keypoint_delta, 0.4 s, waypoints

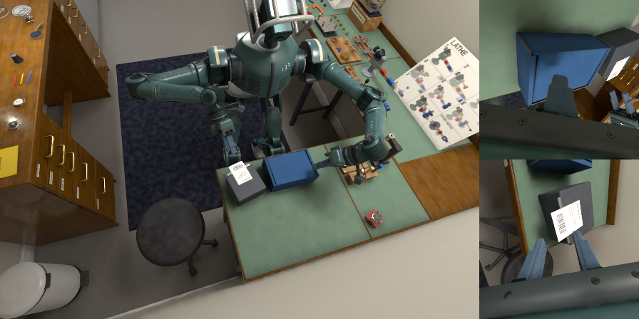R 13 771 426, 35 70 -62, 34 -71 -62, 40. L 334 774 364, -59 81 7, -80 -56 -21, 0. Base. Camera 897, 5 89 45, 100 -6 0

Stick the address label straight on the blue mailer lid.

R520537460498499500498499500 L500500500 B500500500
